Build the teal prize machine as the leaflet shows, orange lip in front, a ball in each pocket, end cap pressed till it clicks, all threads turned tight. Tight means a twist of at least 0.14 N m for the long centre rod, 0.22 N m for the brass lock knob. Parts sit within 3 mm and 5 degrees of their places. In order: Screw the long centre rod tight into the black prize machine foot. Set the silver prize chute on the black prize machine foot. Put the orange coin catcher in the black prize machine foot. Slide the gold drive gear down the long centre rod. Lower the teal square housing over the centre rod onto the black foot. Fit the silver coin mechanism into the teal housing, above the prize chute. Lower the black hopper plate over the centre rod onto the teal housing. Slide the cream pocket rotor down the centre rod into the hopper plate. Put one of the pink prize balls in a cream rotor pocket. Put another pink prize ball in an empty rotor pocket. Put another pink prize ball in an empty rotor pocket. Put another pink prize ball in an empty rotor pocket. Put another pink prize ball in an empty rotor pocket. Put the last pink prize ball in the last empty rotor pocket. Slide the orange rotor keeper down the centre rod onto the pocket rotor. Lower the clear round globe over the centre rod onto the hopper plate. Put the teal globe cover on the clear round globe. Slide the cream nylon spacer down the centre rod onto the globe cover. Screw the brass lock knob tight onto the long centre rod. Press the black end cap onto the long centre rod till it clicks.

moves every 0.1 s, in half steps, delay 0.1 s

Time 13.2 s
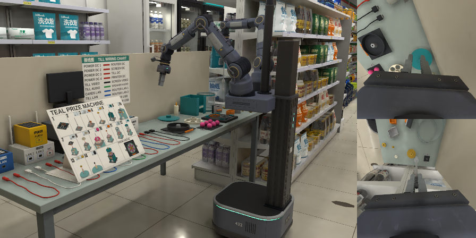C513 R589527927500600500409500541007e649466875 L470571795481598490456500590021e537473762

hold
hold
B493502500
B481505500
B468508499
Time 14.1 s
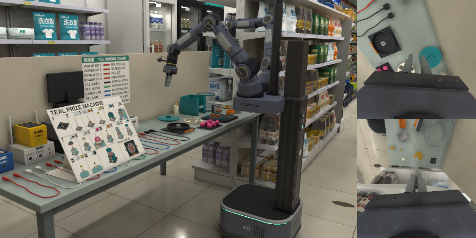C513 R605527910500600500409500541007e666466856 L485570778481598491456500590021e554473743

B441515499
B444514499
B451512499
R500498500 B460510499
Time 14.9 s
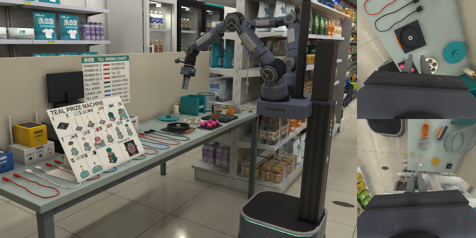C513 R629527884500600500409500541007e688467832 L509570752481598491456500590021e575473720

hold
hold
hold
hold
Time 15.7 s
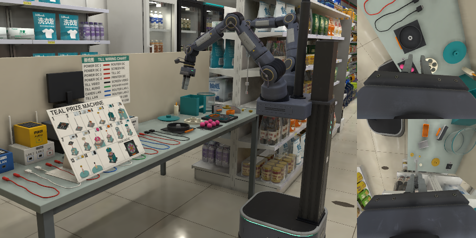C513 R627528882500600500406500535007e687466832 L508571753481598491456500590021e575473720

R444508434500448500500
R438510426500442500500
R436508426500442502500
R434510426500440502500
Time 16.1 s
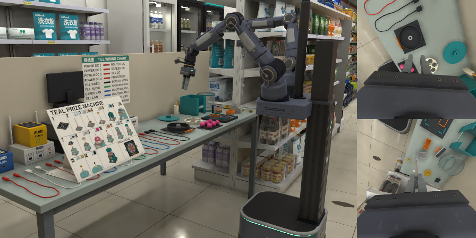C513 R614530868501600500400501497007e684466832 L508571753481598491456500590021e575473720

R434510424500440500500 L506500498500500500528
R434510424498440500500 L524504500498498502500
R436510426498440500500 L548508502498498506500
R438512426500440502500 L578512504496496510500
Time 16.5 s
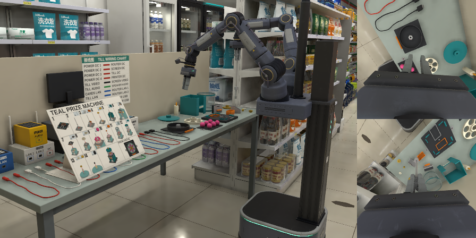C513 R600533852500600500411500453007e675469835 L512572753481598490456501590025e578471721

R440512428500442502500 L596516504494494512500
R436512424498440500500 L606520509494494512500
R436512426500440500500 L606520509494496512500
R434516426500440502500 L606522511492496512500
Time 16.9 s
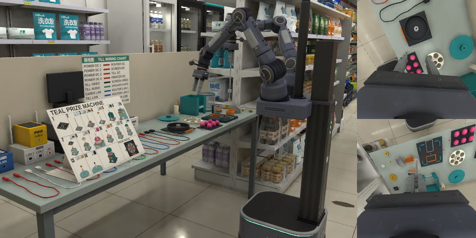C513 R586536836501600500440500420007e663473837 L532576755473595485452500588049e590465725

R438518428498442502500 L608522513492494512500
R446524438498446500500 L604522519494494512500
R458530450500454502500e446532504 L600522528494494512500
R476540468500466502500 L596526540492494512500
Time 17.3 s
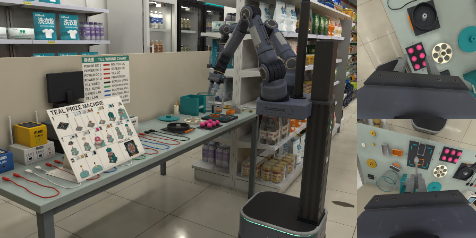C513 R573541822500600500479500402007e649479837 L554581759464591479450500586049e605463737

R494546490500478500500 L588526552492494512500
R500544498500488500500 L574526572492494512500
R502534500 L558526584492494512500e542546582
R502516500 L542526592494494510500
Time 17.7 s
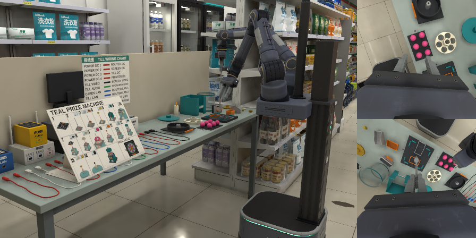C513 R571551820499600500493500400007e647483839 L571586772457586472446500584049e617471754

L532526600494494510500
L520522598492494512500
L514520600492496512500
L509520604494496510500
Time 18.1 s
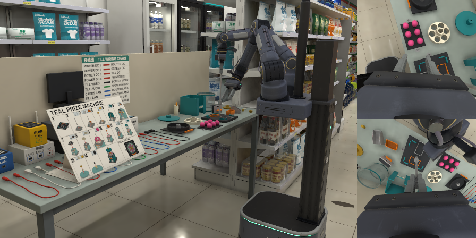C513 R571552820499600500493500400007e647483840 L577592794451580465442500581049e623486770

L507520604494496510500
R500498496 L505520602492496512500
L504518594494496512500
L502514572496496508500
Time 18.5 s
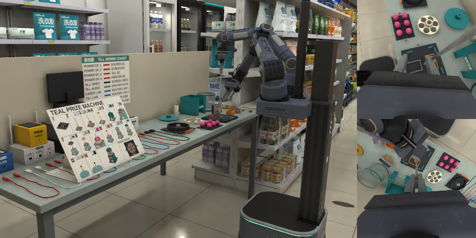C513 R571552820499600500493500400008e647483839 L579596816447573458439501579049e625507782

L502508550498498506500
L500502522
L500500506
hold
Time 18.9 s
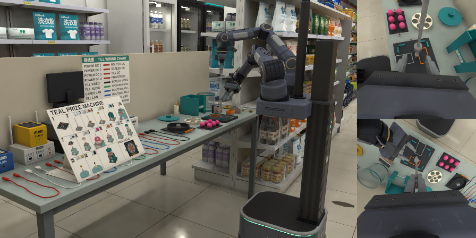C513 R571552820499600500493500400007e647483839 L579598826445571456437500578049e625517785

L500498498
L500498498500500500500
hold
hold
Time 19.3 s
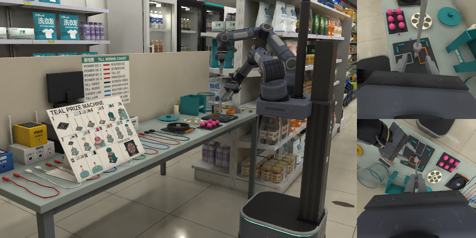C513 R571552820499600500493500400007e647483839 L579598826445571456437500578049e624517785

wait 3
L500496496
R500496496
L500498496
hold
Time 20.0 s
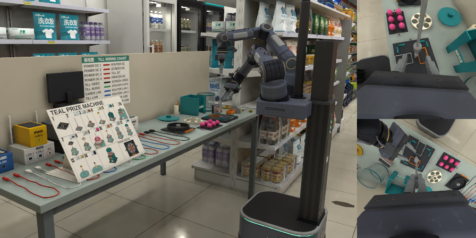C513 R571552820499600500493500400007e647483839 L579598826445571456437500578049e624516785

hold
R504502496
R506506494
R504510496
R502514498
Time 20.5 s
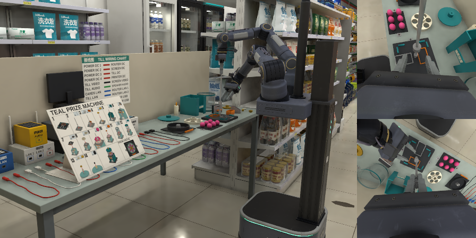C513 R572553819499600500493500400007e647483840 L579598826445571456437500578049e624516785

R502518498
R500516496
hold
hold
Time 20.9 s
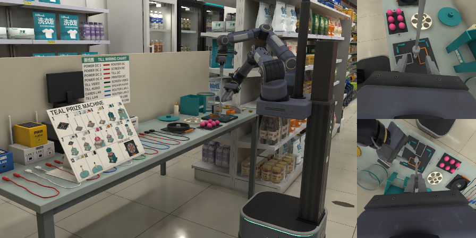C513 R571557819499600500493500400008e646484840 L579598826445571456437500578049e624516785

R504498496
hold
R504498496500508498500
R504498496500544498500
R504498496500582500500
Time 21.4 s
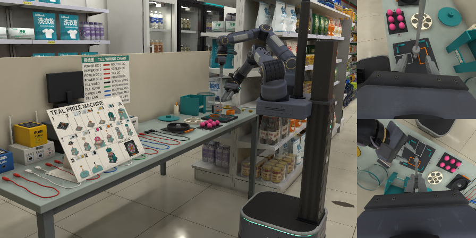C513 R571557819499600500487500401008e646483839 L579598826445571456437500578049e625516785

R504498496500602500500
R502498496500606498500
R502498496500606498500
R504498496500608500500
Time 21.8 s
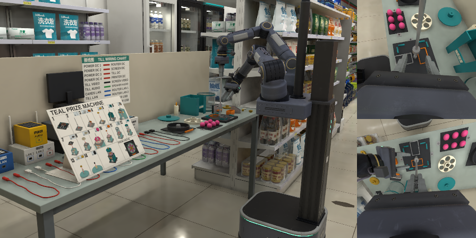C513 R572557820500600500423500437008e646479835 L579598826445571456437500578049e625516785

R502498496500606500500
R502498496500606500500
R502498496500604500500e496492484
R502498496500604500500
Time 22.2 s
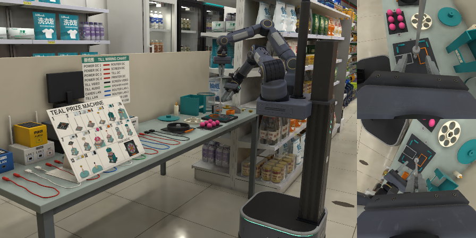C513 R572557820500600501401500510008e646476830 L579598826445571456437500578049e625517785

R502498496500608500500
R502498496500606500500
R502498496500604500500
R502498496500604500500
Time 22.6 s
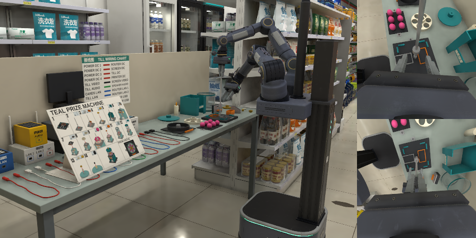C513 R572557819500600500438500578008e646473825 L579598826445571456437500578049e624517785

R502498496500606500500
R500498496500608500500
R500498496500604500500
R502498498500606500500
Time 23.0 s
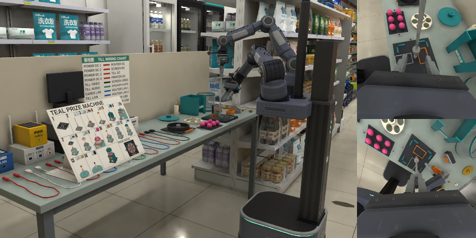C513 R572557819500600500512500599008e645470820 L579598826445571456437500578049e624517785

R502498498500606500500
R500498498500606500500
R502498498500604500500
R502498498500606500500
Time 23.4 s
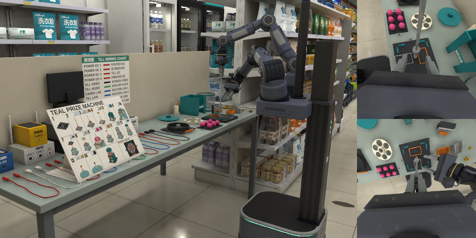C513 R572557819500600499579500562008e644468814 L579598826445571456437500578049e624517785

R502498498500606500500
R502498498500606500500
R502498498500606500500
R502498498500608500500
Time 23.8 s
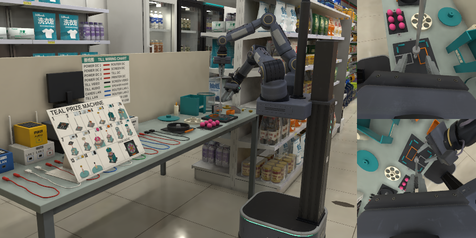C513 R572557819500600499599500487008e643467808 L579598826445571456437500578049e624517785

R502498498500606500500
R502498498500606500500
R502498498502606500500e490500476
R502498498502604498500
